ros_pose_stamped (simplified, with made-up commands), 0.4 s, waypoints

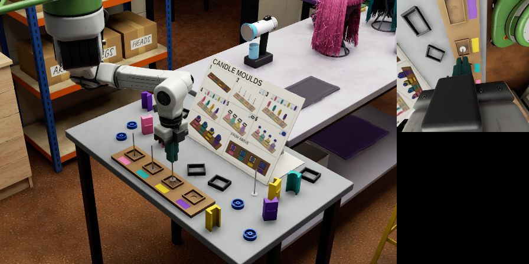R 566 -68 973, 0 0 -100, -100 0 0, 3. Base. Camera -291 -1131 1944, 57 62 -54, 74 -67 0
pose: {position: {x: 0.5664, y: -0.0683, z: 0.9735}, orientation: {x: 0.706, y: -0.708, z: 0.001, w: 0.000}}
gripper: {position: 0.0028}
base: {forward: 0.0000, left: 0.0000, turn_left: 0.000}

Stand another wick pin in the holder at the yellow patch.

pose: {position: {x: 0.5659, y: -0.0675, z: 0.9637}, orientation: {x: 0.705, y: -0.709, z: 0.001, w: 0.001}}
gripper: {position: 0.0000}
base: {forward: 0.0002, left: 0.0000, turn_left: 0.000}
